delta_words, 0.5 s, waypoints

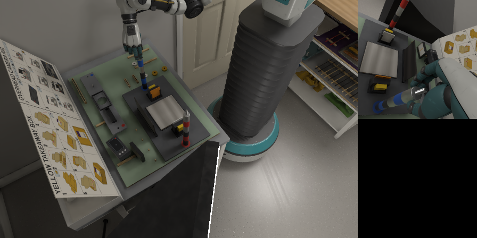R -190 876 888, -1 100 0, 13 1 -99, 23, tips 15 27 125, 24 66 126, 7 65 126, -10 40 65, -21 39 59. Base. Camera 1948, -1 85 53, 100 1 0

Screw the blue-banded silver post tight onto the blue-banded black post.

R right 0 cw 19 close 20t502515496i499493498m500493498r500500497l501500497 B500500500
